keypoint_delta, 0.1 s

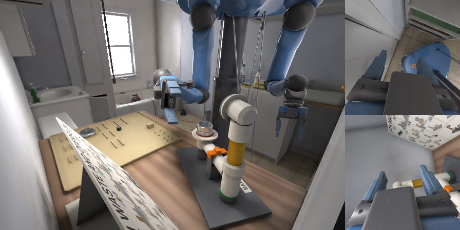R 3 157 422, 19 18 -96, -10 98 16, 77. L 491 356 603, -12 93 -35, -80 12 59, 70. Base. Camera 1268, 0 39 92, 100 1 0

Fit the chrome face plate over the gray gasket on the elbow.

R447496514496565506496488505 L495478507470470446477468456 B500500500
